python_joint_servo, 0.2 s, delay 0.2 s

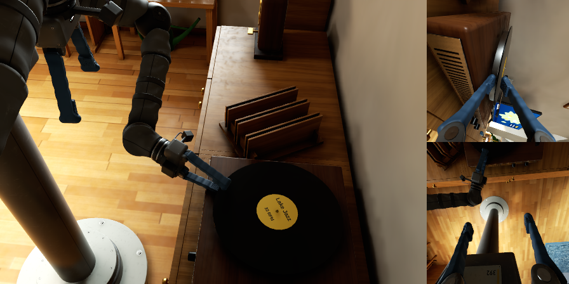R joints 107 33 -71 126 -108 129 -133, 327 -94 418, 0 0 -100, 9 -100 0, 124. L joints 63 20 -115 100 -9 -81 46, 583 -46 95, 91 -38 -19, 18 -8 98, 14. Camera 618 -581 850, -7 67 -74, 99 11 0
right.servo_j([1.860, 0.575, -1.245, 2.196, -1.892, 2.259, -2.323])
right.gripper.move(0.124)
left.servo_j([1.101, 0.351, -2.004, 1.743, -0.158, -1.406, 0.810])
left.gripper.move(0.014)

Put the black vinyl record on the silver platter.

left.servo_j([1.081, 0.402, -1.997, 1.843, -0.158, -1.470, 0.790])
left.gripper.move(0.011)
